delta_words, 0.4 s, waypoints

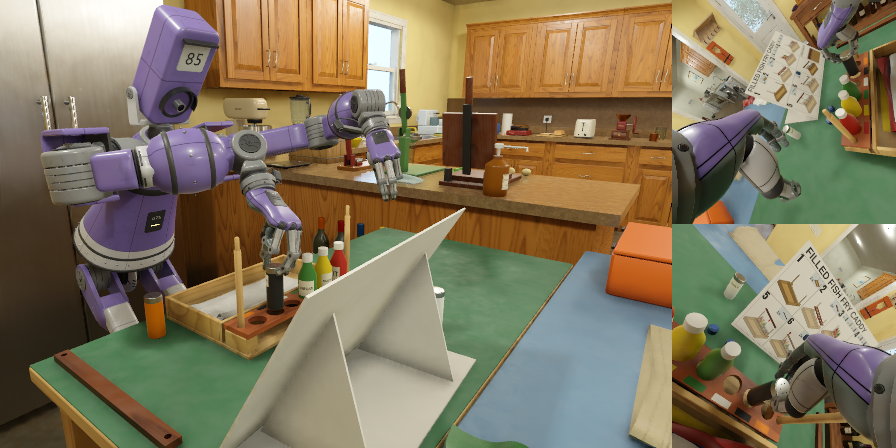R -107 283 761, -15 97 -18, 78 1 -63, 24, tips 16 24 124, 25 62 126, 7 63 125, -10 43 56. L 115 190 1002, 21 98 3, -12 0 99, 54, tips 15 -12 124, 24 -81 126, 7 -82 125, -10 -41 66. Base. Camera 424, 0 26 97, 100 -1 0

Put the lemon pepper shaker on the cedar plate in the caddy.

R down 8 tipaway 0 close 15t502521494i498488496m499491496r500500500 L right 0 close 1t500500500i500500500m500500500r500500500
